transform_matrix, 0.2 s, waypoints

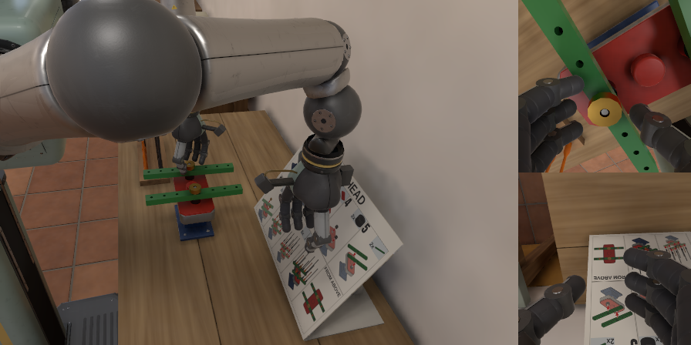R 504 -357 288, -1 1 -100, 0 100 1, 34, tips 0 -26 145, 23 25 147, 0 26 147, -23 25 147. L 370 61 166, -1 0 -100, -60 -80 0, 46, tips 0 31 144, 23 -26 146, 0 -32 147, -23 -26 146. Base. Camera 259 -763 746, 28 76 -59, 95 -30 8
right matrix: -1.000 0.002 -0.007 0.504 0.002 1.000 0.009 -0.357 0.007 0.009 -1.000 0.288; gripper: 0.034; thumb: 0.000 -0.026 0.145; index: 0.023 0.025 0.147; middle: 0.000 0.026 0.147; ring: -0.023 0.025 0.147
left matrix: 0.803 -0.596 -0.007 0.370 -0.596 -0.803 0.003 0.061 -0.007 0.002 -1.000 0.166; gripper: 0.046; thumb: 0.000 0.031 0.144; index: 0.023 -0.026 0.146; middle: 0.000 -0.032 0.147; ring: -0.023 -0.026 0.146
base: 0.000 0.000 0.000

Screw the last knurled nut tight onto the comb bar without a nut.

right matrix: -1.000 0.002 -0.007 0.505 0.002 1.000 0.010 -0.357 0.007 0.010 -1.000 0.288; index: 0.023 0.026 0.147; ring: -0.023 0.024 0.147
left matrix: 0.808 -0.589 -0.008 0.371 -0.589 -0.808 0.004 0.061 -0.008 0.002 -1.000 0.174; gripper: 0.042; thumb: 0.000 0.030 0.145; index: 0.023 -0.028 0.146; middle: 0.000 -0.029 0.146; ring: -0.023 -0.028 0.146
